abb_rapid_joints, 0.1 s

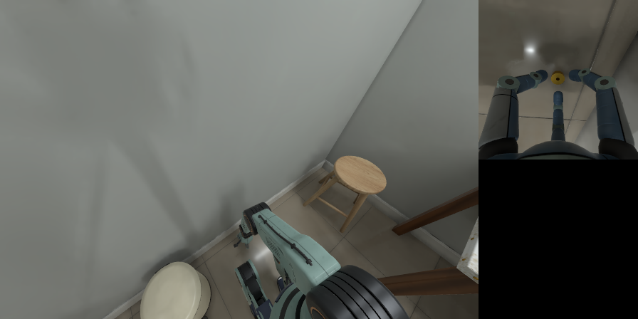R joints 0 109 51 0 6 14, 360 -1 33, 0 0 -100, 97 -24 0, 40, tips 0 -28 146, 24 14 147, -24 14 147. Torso joints 14. Base. Head -26 49. Camera 94 176 1257, 60 -29 -75, -43 -90 0
MoveAbsJ [0.1,108.5,50.8,-0.3,6.4,13.9], vmax, fine, tool0;
g_MoveTo 39.8;
Set_thumb [0.0,-27.7,146.3];
Set_index [24.0,14.0,146.6];
Set_middle [-24.4,14.1,146.6];
Set_torso [14.1];
Set_base [0.0,0.0,0.0];
Set_head [-25.7,48.6];

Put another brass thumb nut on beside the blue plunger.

MoveAbsJ [0.2,112.6,43.8,0.0,9.2,11.1], vmax, fine, tool0;
g_MoveTo 39.9;
Set_thumb [0.0,-28.1,146.3];
Set_index [24.4,14.0,146.7];
Set_middle [-24.3,14.1,146.7];
Set_head [-25.9,48.7];
